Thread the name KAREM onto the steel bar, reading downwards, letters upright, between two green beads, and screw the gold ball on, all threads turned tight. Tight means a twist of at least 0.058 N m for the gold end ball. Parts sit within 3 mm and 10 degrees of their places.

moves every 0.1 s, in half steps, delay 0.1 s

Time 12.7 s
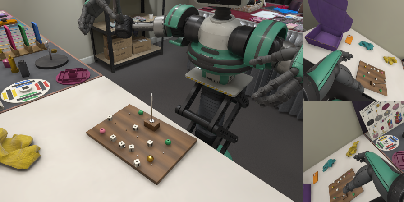C535 R453554449528553420405529486096t515488623i521606624m504606625r487607622l472604602e464585548 L561564366426558533519471594096t515512623i521394624m504394625r487393622l472396602e652596391

hold
Rm500498500
Ri498500500m500481499r500489501l500498501
Ri496500500m500456485r500458494l502476507
Ri495500500m502446462r502437467l506446496
Rm502461457r503451448l507440468
Ri498500500m502484470l505463455
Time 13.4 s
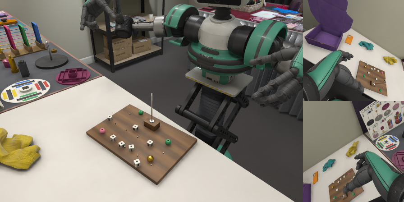C535 R453554449528553420405529486076t515488623i517605624m505552598r489549601l476561605e464585548 L561564366426558533519471594096t515512623i521394624m504394625r487393622l472396602e652596391

Rl501490466
Rm500499494l500500486
Ri500499500m500500496r500501495l500501494
R505512498499500502500t500506501i500494501m500500497
R515530491498498504500t500511501i500489501
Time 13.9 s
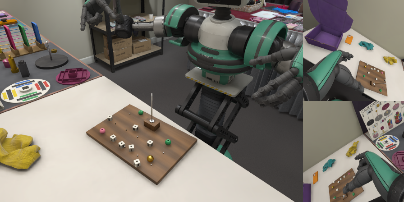C535 R453554449528553420405529486071t515488623i515604624m506544575r490540568l479538561e464585548 L561564366426558533519470594096t515512623i521394624m504394625r487393622l472396602e652596391

R523550486498496506500t500512501i500486498
R531566483497496507500t500511499i500486492
R537576481498496510500t500511493i500487484
R540580478502496512500t500513485i501489486
R539582475506496511500t500510484i501490491
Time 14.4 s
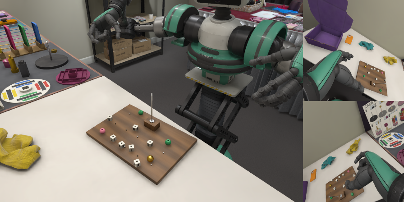C535 R461570445527553420404522482039t515508620i516580613m506544574r490540566l479539560e468590556 L561564366426558533519470594096t515512623i521394624m504394625r487393622l472396602e652596391

R540582474508494512500t501508489i501491497
R540582474508494512500t501510495i500496499
R539582475510496511500t500503500i500498500
R539582475512496512500t500508498i501490497m500500497r500500498l500501498
R540582474514494513500t500502500i500499501m500499500r500499500l500501500
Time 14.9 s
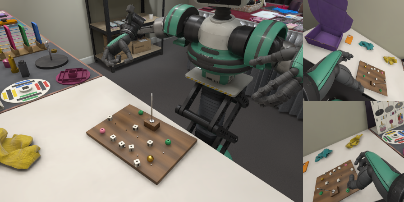C535 R471593439524562425403513479021t516521607i517571607m506544574r490540566l479539560e469595556 L561564366426558533519470594096t515512623i521394624m504394625r487393622l472396602e652596391

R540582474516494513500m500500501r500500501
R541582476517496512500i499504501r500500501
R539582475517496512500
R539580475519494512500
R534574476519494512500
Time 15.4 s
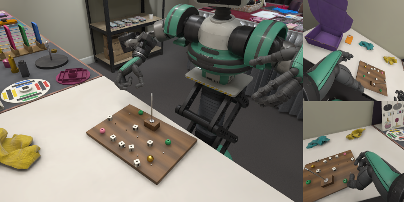C535 R482615432520575436403505475018t516523607i517570607m506544574r490540566l478540560e469606546 L561564366426558533519471594096t515512623i521394624m504394625r487393622l472396602e652596391

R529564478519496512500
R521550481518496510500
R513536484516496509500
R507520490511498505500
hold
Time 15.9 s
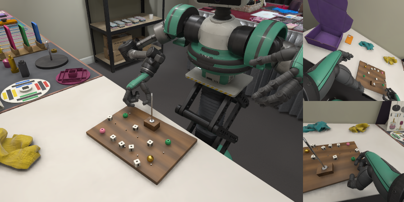C535 R488630428515585450404500472019t516523607i517570607m506544574r490540566l478540560e470613534 L561564366426558533519470594096t515512623i521394624m504394625r487393622l472396602e652596391

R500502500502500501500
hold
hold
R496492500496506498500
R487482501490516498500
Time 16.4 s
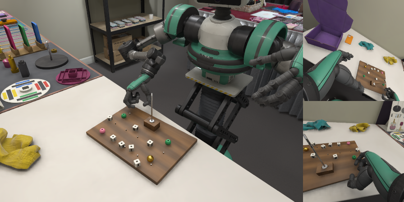C535 R488630427514586451404500472019t516523607i517570607m506544574r490540566l478540560e471613533 L561564366426558533519470594096t515512623i521394624m504394625r487393622l472396602e652596391

R475484498490526498500
R464492493492534499500e499498478
R459498489496536498500e490482467
R457500488503536499500e484468456
R464506487509534499500e485468450
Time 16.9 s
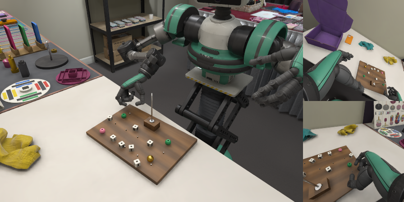C535 R479628425501582443400500499019t516523607i517570607m506544574r490540566l478540560e470612529 L561564366426558533519471594096t515512623i521394624m504394625r487393622l472396602e652596391

R474512484511528500500e492474449
R486510487509518499500e496484463
R495504496
hold
hold
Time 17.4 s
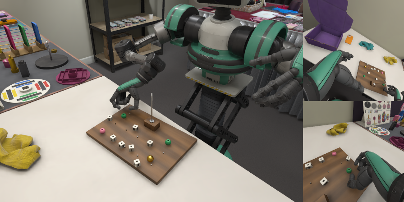C535 R474630423492586449401500517019t516523607i517570607m506544574r490540566l478540560e468606518 L561564366426558533519470594096t515512623i521394624m504394625r487393622l472396602e652596391

R500500500
R499508493
R497516488e498492495
R498522484e495484491
R498522484t501503500i500498501e494480489
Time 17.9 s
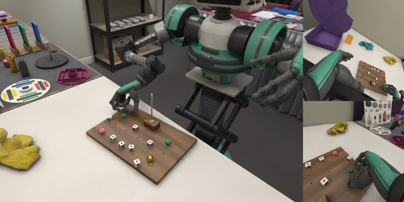C535 R473632421492586449401500516019t516523607i517570607m506544574r490540566l478540560e468606518 L561564366426558533519470594096t515512623i521394624m504394625r487393622l472396602e652596391

R499518487t501505500i501495501e496484489
R497510492i501495500e496488494
R500504496i501494500e497494497
Rt500502500i500494500
Rt500502500i500495500
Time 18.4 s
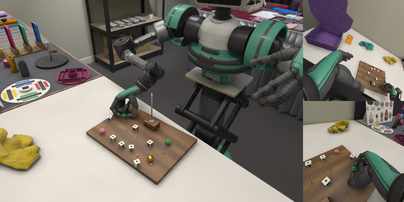C535 R473636419492586449401500516010t517528607i518563608m506544574r490540566l478540560e467602516 L561564366426558533519470594096t515512623i521394624m504394625r487393622l472396602e652596391

Rt500503500i500494500
Rt500500499i500498499
Rt500502498i501496497m500500498r500500498l501500498
Rt500505497i501495496m500500497r500500497
R499492502m500500497r500500497l501500497
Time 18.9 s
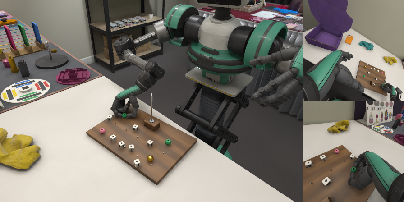C535 R473636419492586449401500516007t517529606i518560608m506544573r490540565l479540559e467602516 L561564366426558533519470594096t515512623i521394624m504394625r487393622l472396602e652596391

R500480500t501506498i501493498m500500497r500500497e494478498
R509460499m500500497r500500497l500500498e488456493
R520440500500498500500i501493497m500500497r500500497l500500498e487440486
R536426498500496500500m500500497r500500497l500500498e489428476
R550416491500496500500e494412463
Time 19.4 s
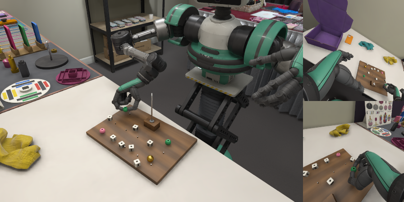C535 R475626419492586449401500516006t518531607i518560608m506544568r490540561l479540555e465594514 L561564366426558533519470594096t515512623i521394624m504394625r487393622l472396602e652596392

R558412481500496500500t499504497m500500497r500501497l500501498e503404453
R559414473500496500500e514398447
R559420464501496498500m500500497l500501498e522400449
R556426461501496498500m500501498r499501499l500501498e533406449
R549442462e532432455
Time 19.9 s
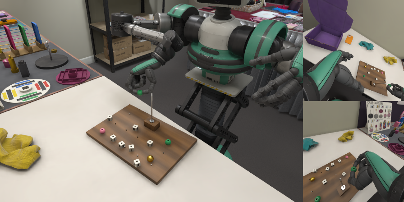C535 R490604412494586449401500512005t518532606i518560608m506544564r490541557l478541552e467569502 L561564366426558533519470594096t515512623i521394624m504394625r487393622l472396602e652596391

R539462469500496500500e528454466
R529484478m500501499r500501499e518472477
R520496485500498500500e515480485
Re508490492
hold
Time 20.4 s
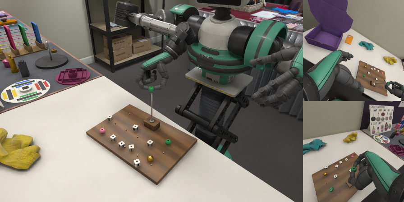C535 R499598405495586449401500510006t518532606i518560608m506546562r490542556l478542551e474557493 L561564366426558533519470594096t515512623i521394624m504394625r487393622l472396602e652596391

hold
hold
R502504501
R503506499
R503508499
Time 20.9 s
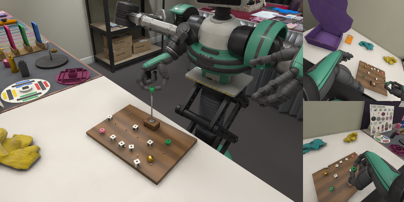C535 R499598405495586449401500510006t518532606i518560608m506546562r490542556l478542551e474556493 L561564366426558533519470594096t515512623i521394624m504394625r487393622l472396602e652596391

R500510500
R499512502
R499512502
hold
hold
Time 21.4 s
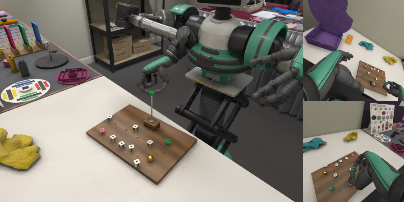C535 R499601405495586449401500510006t518532606i518560608m506546562r490542556l478542551e474558492 L561564366426558533519470594096t515512623i521394624m504394625r487393622l472396602e652596391

hold
hold
R500522500
R500548500
R500570500
R498576499
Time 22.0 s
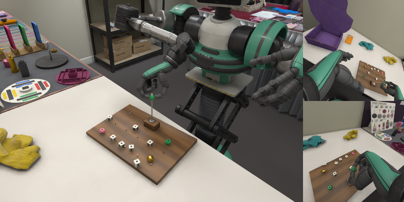C535 R499608405495586449401500510006t518532606i518560608m506546562r490542556l478542551e473560492 L561564366426558533519471594096t515512623i521394624m504394625r487393622l472396602e652596391

R500578500
R500576500
R500562500
R500544500t499503498i501494497r500501500
R500524500t500501499i501498499
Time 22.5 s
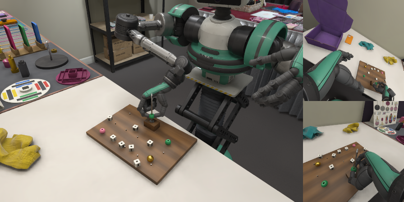C535 R499627405495586449401500510006t518532606i518560608m506546562r490542556l478542551e473568489 L561564366426558533519470594096t515512623i521394624m504394625r487393622l472396602e652596391

Rt500499500i500501500r500499500
Rt500498500i500501500r500499500
Rt500498500i499501500
R500500500t500497500i500502499
Rt499494501i499506499m500499502r500500501l500499501
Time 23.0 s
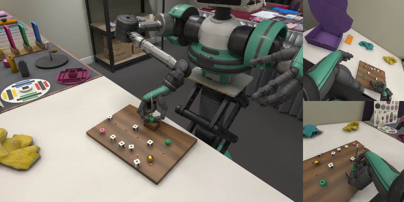C535 R499629405495586449400500510010t518530606i518563609m506546562r490542556l478542551e473570489 L561564366426558533519470594096t515512623i521394624m504394625r487393622l472396602e652596391

Rt499494500i499507500m500498506r500498503
Rt499497500i499505500m500498507r500499506l501498505
Rm500499507l501499504
Rm500500506r500500503
Rr500500502l500500502
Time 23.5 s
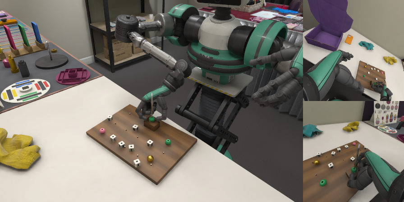C535 R499629405495586449401500510018t517524607i517570608m506543571r490541562l479540555e473570489 L561564366426558533519470594096t515512623i521394624m504394625r487393622l472396602e652596391

R500490504r500500502
R501476509r500500502l500500502
R501474509r500500502l500500502
Rr500500502
Rl500500501
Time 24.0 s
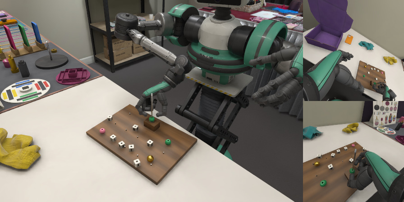C535 R499625407495586449401500510018t517524607i517570608m506543574r490540565l478539558e473568490 L561564366426558533519470594096t515512623i521394624m504394625r487393622l472396602e652596391

Rl501500501
hold
Rt500499501i499502502
Rt501493509i498509511
Rt502480517i498523517
Rt498470514i499529512
Rt498473506i501523503
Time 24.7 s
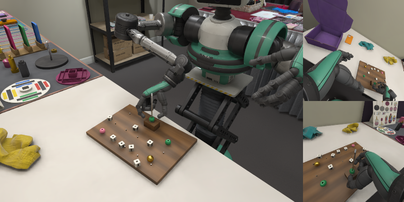C535 R499625407495586449401500510033t518515617i514582621m506543574r490540566l479539559e473568490 L561564366426558533519470594096t515512623i521394624m504394625r487393622l472396602e652596391

Rt498485500
Rt499494499
hold
Ri500501500
hold
Re497514501
Re495540502
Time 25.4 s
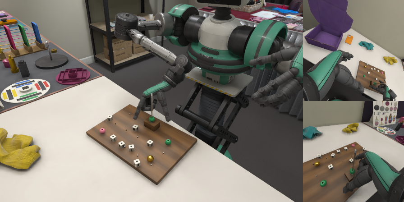C535 R499625407495586449401500510072t515488623i515606624m506543574r490540566l479539559e473568490 L561564366426558533519470594096t515512623i521394624m504394625r487393622l472396602e652596391

Re494558504
Re496564505
Re500566504
Rt500501500i500499500e502566505
R499498506496494500500t500506501i500494502
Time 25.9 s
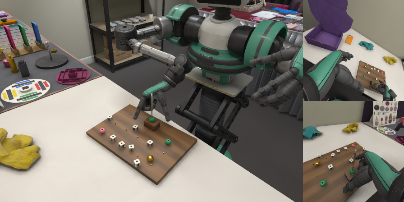C535 R499625406495586449400500510072t515488623i515606624m506543574r490540566l479539559e471582491 L561564366426558533519470594096t515512623i521394624m504394625r487393622l472396602e652596391

R501498513490486502500t500511501i500489501e482496531
R497494523488476502500t500515501i500485501e472470551
R495496531487470501500t500513500i500488500e468474569
R494498534486468498500t500512500i500489500
R492498529486468498500t500513500i500488500
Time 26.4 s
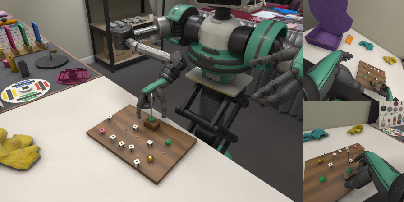C535 R499624411503582442400500494048t515504625i515589625m506543574r490540566l479539559e466583502 L561564366426558533519470594096t515512623i521394624m504394625r487393622l472396602e652596391

R487500520488468497500t500513500i500488500
R482500512490466498500t500511500i500488500
R476500500490466498500t500508500i500495500
R471500492491466496500t500502500i500495500
R467500486493466497500t500502500
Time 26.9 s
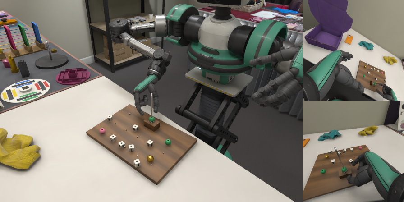C535 R496624415524575438407500464022t515521625i515572626m506543574r490540566l479539559e461583524 L561564366426558533519470594096t515512623i521394624m504394625r487393622l472396602e652596391

R463500480493466497500t500502499i500495499
R459500474493466495500t499500500i500499500
R458498471495466496500t500501500
R457498473497466497500
R460498476496466498500t500501500
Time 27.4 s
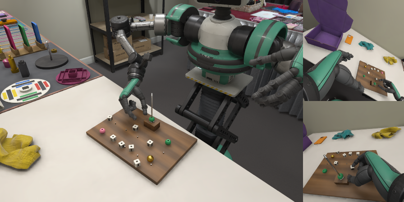C535 R488625409545570445423500437019t515523624i516570626m506543574r490540566l479539559e461581533 L561564366426558533519470594096t515512623i521394624m504394625r487393622l472396602e652596391

R465500481498466499500e499474482
R469502487499468502500e500496480
R481504489499470502500
R494508493499472502500
R503508497499480502500
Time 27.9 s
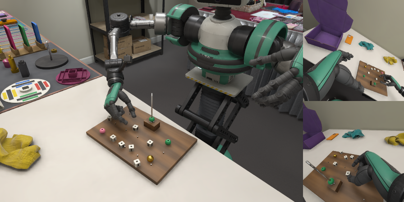C535 R480625405560569460445500416018t515524624i516570626m506543574r490540566l479539559e461578528 L561564366426558533519470594096t515512623i521394624m504394625r487393622l472396602e652596391

R503504499
hold
hold
R502502501
R510508498
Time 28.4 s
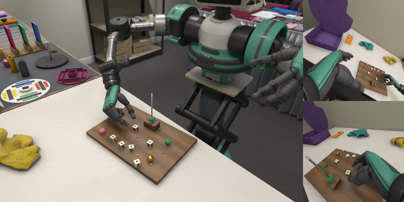C535 R480626405563569465453499412018t515524624i516570626m506543574r490540566l479539559e461581527 L561564366426558533519470594096t515512623i521394624m504394625r487393622l472396602e652596392

R518516493
R519520491
R517524492t500502500i499497500
R511518494t500505500i499495500
R508512497i500494500
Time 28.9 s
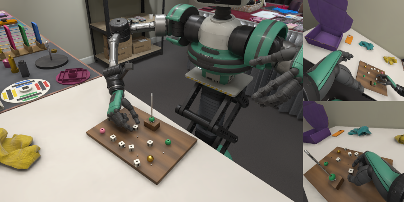C535 R484631403563569466453499412016t515525624i515569626m506543574r490540566l479539559e461582525 L561564366426558533519470594096t515512623i521394624m504394625r487393622l472396602e652596391

R505506498t500504500i501494500
Rt500504500i501494500
Rt500504500i501494500
Rt500504500i500494500
Rt500501500i500497499
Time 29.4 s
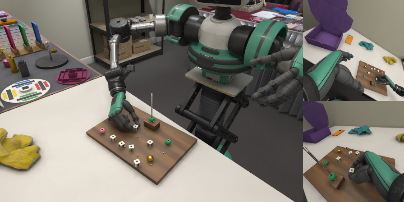C535 R485632403563569465453499412006t515531625i516560626m506543574r490540566l479539559e462583524 L561564366426558533519470594096t515512623i521394624m504394625r487393622l472396602e652596391

Rt500505498i500494497m500500499r500500499l500500499
R499498502t501510497i502490496m500500497r500500497l500500497
R499490502t501512496i502489496
R500480500503502499500m500500497r500500497l501500497
R502472501502510501500m500500497r500500497
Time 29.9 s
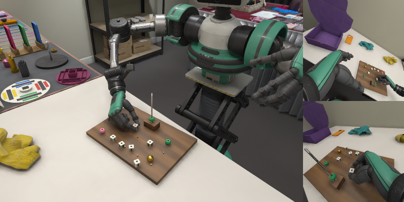C535 R485631403563569465452500412004t515532624i516558625m506544571r490540563l479539557e461583524 L561564366426558533519470594096t515512623i521394624m504394625r487393622l472396602e652596391

R505464504500520500500m500500497r500500497l500500498
R507452509500528500500m500500497r500500497l500500498
R508444512501532498500
R508438512501536498500m500500497r500501497l500501498
R510436513500538500500
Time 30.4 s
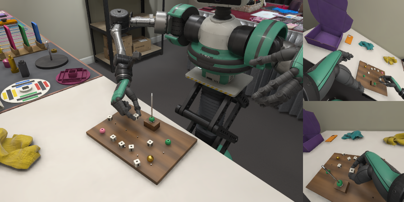C535 R486620404554570453434501425004t515532624i516558625m506544567r491540559l479540554e461572527 L561564366426558533519470594096t515512623i521394624m504394625r487393622l472396602e652596392

R510438511500538500500m500500497l500501498
R513442510498536499500r499501498
R515448511498536499500
R515454511501538498500m500501499r499501499l500501499
R517462507501538498500
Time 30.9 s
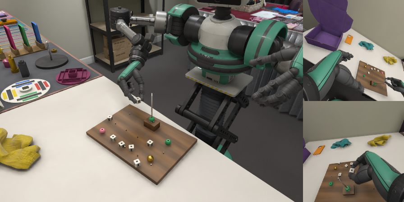C535 R488604407534569437412500452004t515532624i516558625m507544564r490542556l478541551e461570529 L561564366426558533519470594096t515512623i521394624m504394625r487393622l472396602e652596392

R517468505500536500500
R518474503500536500500
R518480503503538499500
R521484502503538499500e514474436
R519488502500538500500e520474434
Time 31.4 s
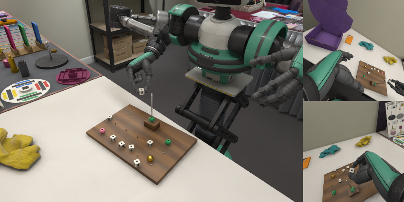C535 R491596408511569429401500485005t515532624i516558625m507545563r490542556l478542551e463565517 L561564366426558533519471594096t515512623i521394624m504394625r487393622l472396602e652596391

R520492500500538500500
R520490498500536500500
R520496498503536499500
R519496497503538499500e536478433
R519496495500538500500e545466437
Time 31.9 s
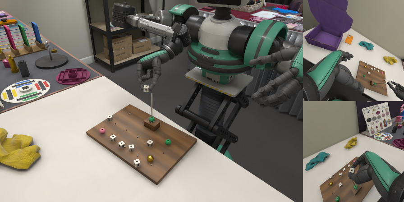C535 R495594408486570430402500520005t515532624i516558625m507545563r490542556l478542551e469560500 L561564366426558533519470594096t515512623i521394624m504394625r487393622l472396602e652596391

R519496495500536500500e548460444
R519496497500536500500e548466449
R516498498501538498500e550474450
R514500497500534500500e547478457
R512504498500528500500e542478468
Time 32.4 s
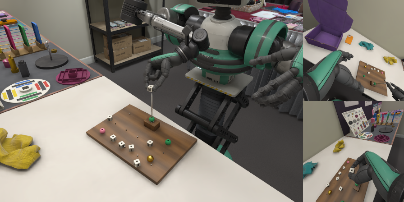C535 R499593407463569438415500552005t515532624i516558625m507545563r490542556l478542551e482551485 L561564366426558533519471594096t515512623i521394624m504394625r487393622l472396602e652596391

R506504501500516500500e528484481
R502500501
hold
hold
R498504499
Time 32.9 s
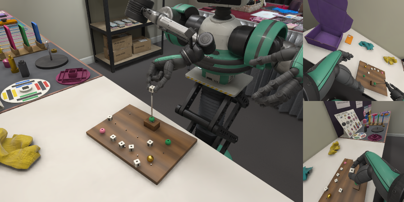C535 R500594407456569442420500560005t515532624i516558625m507545563r490542556l478542551e488548480 L561564366426558533519470594096t515512623i521394624m504394625r487393622l472396602e652596391

R499508497e506490501
R500510500e508486501
R500508500e508486501
R500510500e506490501
R500512500e506490501
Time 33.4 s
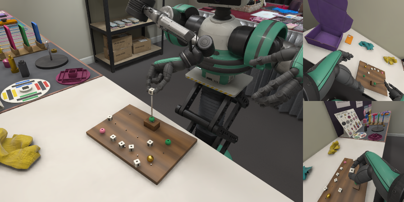C535 R499596407456569442420500560005t515532624i516558625m507545563r490542556l478542551e489546480 L561564366426558533519470594096t515512623i521394624m504394625r487393622l472396602e652596391

hold
R502502501
hold
hold
R500518500e509496495
R500540500e514492493
